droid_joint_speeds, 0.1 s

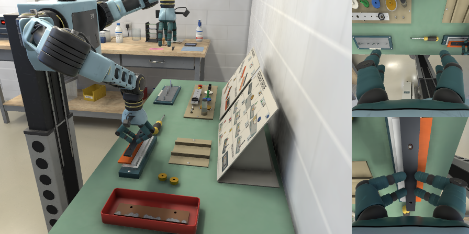R joints 91 49 -125 125 -111 62 80, 339 -173 61, 0 0 -100, -100 0 0, 13, tips 19 -14 109, 19 15 109, -19 15 109, -19 -14 109. L joints 113 59 -90 121 -70 100 -26, 381 199 355, 0 0 -100, 0 -100 0, 112, tips 19 66 131, 19 -66 131, -19 -66 131, -19 66 131. Torso joints 839. Base. Camera 638 -1050 577, -16 90 -41, 98 18 0

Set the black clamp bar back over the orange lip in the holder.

[-0.06, -0.08, 0.01, -0.08, -0.02, -0.03, 0.02, 1.00, 0.000, 0.000, 0.000, 0.000, 0.000, 0.000, 0.000, 0.000, 0.000, 0.000, 0.000, 0.000, 0.00, 0.00, 0.00, 0.00, 0.00, 0.00, 0.00, 0.00, 0.000, 0.000, 0.000, 0.000, 0.000, 0.000, 0.000, 0.000, 0.000, 0.000, 0.000, 0.000, 0.000, 0.000, 0.000, 0.00]
